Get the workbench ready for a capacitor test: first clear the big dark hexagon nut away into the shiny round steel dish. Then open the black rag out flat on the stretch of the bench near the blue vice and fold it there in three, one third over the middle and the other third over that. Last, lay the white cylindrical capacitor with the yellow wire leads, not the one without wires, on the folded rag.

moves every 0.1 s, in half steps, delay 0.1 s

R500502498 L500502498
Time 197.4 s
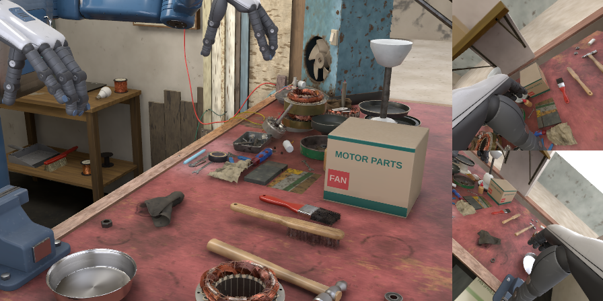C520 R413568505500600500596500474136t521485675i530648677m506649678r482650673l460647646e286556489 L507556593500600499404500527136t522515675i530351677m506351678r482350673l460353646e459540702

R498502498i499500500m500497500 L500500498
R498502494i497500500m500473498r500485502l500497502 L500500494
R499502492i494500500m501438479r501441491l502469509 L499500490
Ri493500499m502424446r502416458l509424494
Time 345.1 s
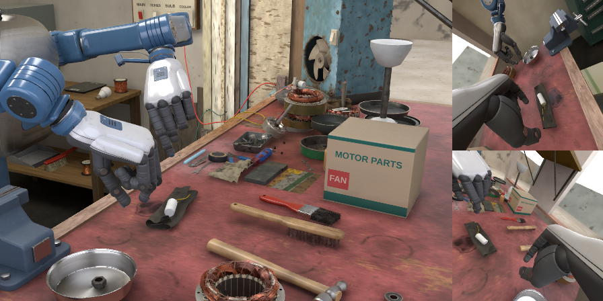C520 R458608481507598516597489522003t521549676i522585678m509562606r486558593l469555585e320549489 L468605559524597502498498600047t521480677i521387678m509438605r486443594l470445584e456557694

L497480534
L497492516
hold
hold
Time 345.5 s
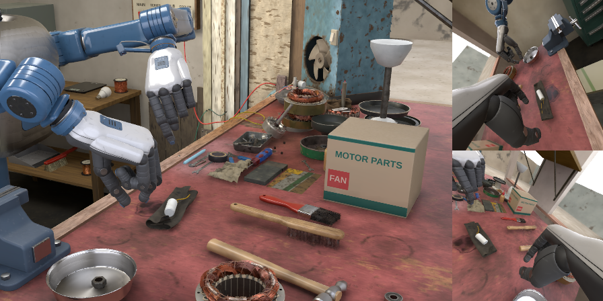C520 R458608481507598516597489522003t521549676i522585678m509562606r486558593l469555585e320549489 L467601566523597503498497600047t521480677i521387678m509438605r486443594l470445584e457554702

hold
R490494493t500495500i499504500
R479484486t500491500i499508500
R468474477t500489500i499511500
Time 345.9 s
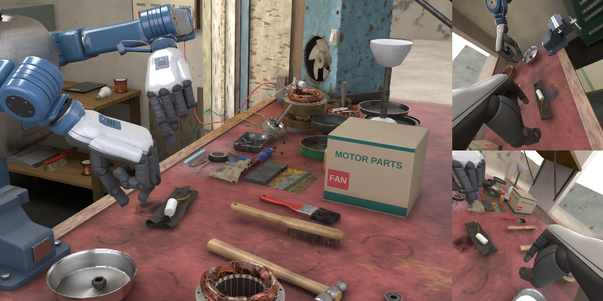C520 R457607481507598516597489522006t521547676i522586678m509562606r486558593l469555585e320549489 L467601566523597504498497600047t521480677i521387678m509438605r486443594l470445584e457554702

R460468473t500489500i499512500
R456464469t500489500i499512500
R454462468t500491500i500509500
R456462471
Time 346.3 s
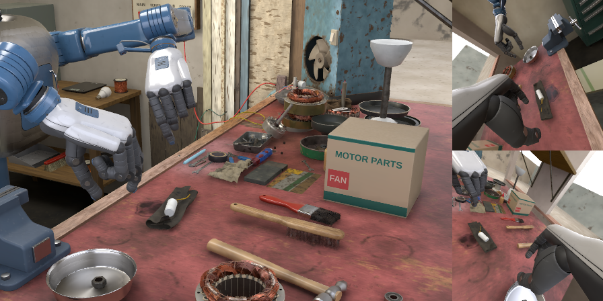C520 R449600475508598516597489521028t521533676i521601678m509562606r486558593l469555585e313550488 L467601566523597504498497600047t521480677i521387678m509438605r486443594l470445584e457554702

R456462471
R456464471
R460466471
R468474477
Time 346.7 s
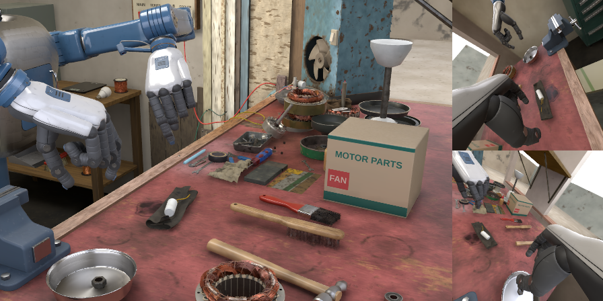C520 R440592469508598516597489521033t521529676i522604678m509562606r486558593l469555585e307552488 L467601566523597504498497600047t521480677i521387678m509438605r486443594l470445584e457554702

R477482484
R489492491
hold
hold
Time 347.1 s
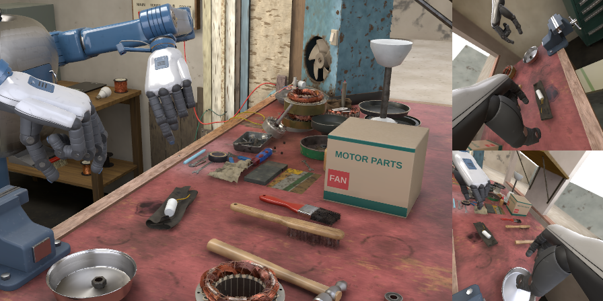C520 R436588467508598516597489521033t521529676i522604678m509562606r486558593l469555585e305553488 L467601566523597504498497600047t521480677i521387678m509438605r486443594l470445584e457554702

hold
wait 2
R502504498
hold
hold
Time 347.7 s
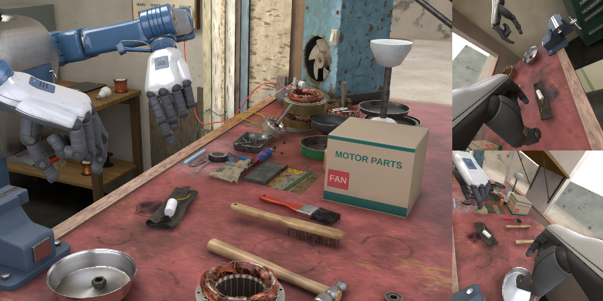C520 R436588467507598516597489522033t521529676i522604678m509562606r486558593l469555585e305552488 L467601566523597504498497600047t521480677i521387678m509438605r486443594l470445584e457554702

hold
hold
hold
hold
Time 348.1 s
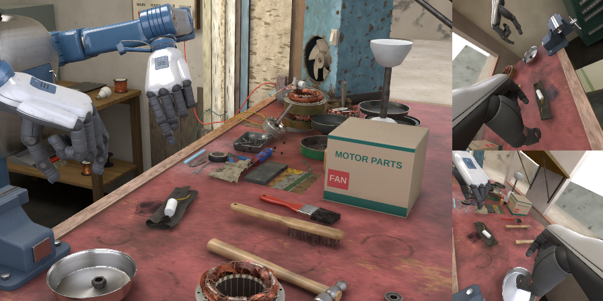C520 R436588467507598516597489522033t521529676i522604678m509562606r486558593l469555585e305552488 L467601566523597504498497600047t521480677i521387678m509438605r486443594l470445584e457554702

hold
hold
hold
hold
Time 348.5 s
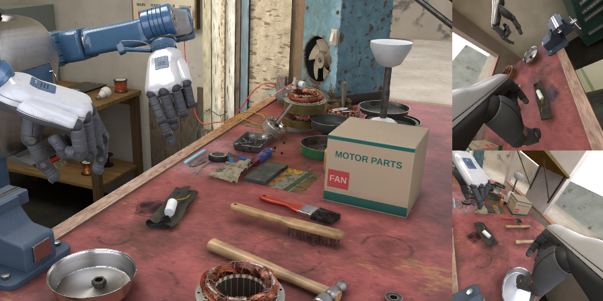C520 R436588467507598516597489522033t521529676i522604678m509562606r486558593l469555585e305552488 L467601566523597504498497600047t521480677i521387678m509438605r486443594l470445584e457554702

done
